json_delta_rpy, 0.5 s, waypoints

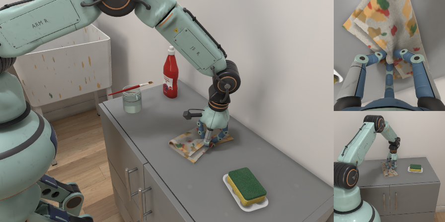R 511 -288 820, -1 10 -100, 82 57 5, 23, tips 0 -17 147, 17 10 147, -18 10 147. Camera 46 -724 1380, 45 68 -58, 84 -54 2

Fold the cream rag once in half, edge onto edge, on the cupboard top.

{"arm": {"position": {"x": 0.0, "y": -0.1, "z": -0.2}, "grip": 0.00, "thumb": {"thumb_x": 0.0, "thumb_y": 7.9, "thumb_z": -0.9}, "index": {"index_x": -8.5, "index_y": -4.4, "index_z": -0.7}, "middle": {"middle_x": 9.1, "middle_y": -5.1, "middle_z": 0.0}}}
